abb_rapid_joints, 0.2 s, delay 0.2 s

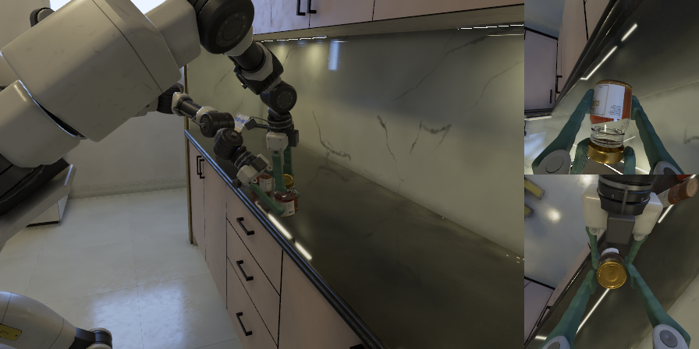R joints 159 -2 -131 80 -38 31 -136, 683 12 145, 21 20 -96, 64 71 29, 57. L joints -57 147 77 105 -26 -21 81, 702 26 66, 55 -58 -60, 83 49 28, 66. Torso joints 352. Camera 263 -875 477, 35 88 -31, 93 -36 3
T_ROB_R: MoveAbsJ [159.4,-2.0,-131.5,80.4,-38.0,30.5,-135.7], vmax, fine, tool0;
T_ROB_R: g_MoveTo 57.1;
T_ROB_L: MoveAbsJ [-56.8,146.7,77.4,104.7,-26.1,-21.4,81.5], vmax, fine, tool0;
T_ROB_L: g_MoveTo 65.9;
Set_torso [352.2];

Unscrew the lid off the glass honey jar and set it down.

T_ROB_R: MoveAbsJ [159.8,0.0,-128.9,81.2,-41.3,30.4,-137.6], vmax, fine, tool0;
T_ROB_R: g_MoveTo 47.7;
T_ROB_L: MoveAbsJ [-56.6,146.6,77.4,104.8,-26.4,-21.2,81.8], vmax, fine, tool0;
T_ROB_L: g_MoveTo 56.9;
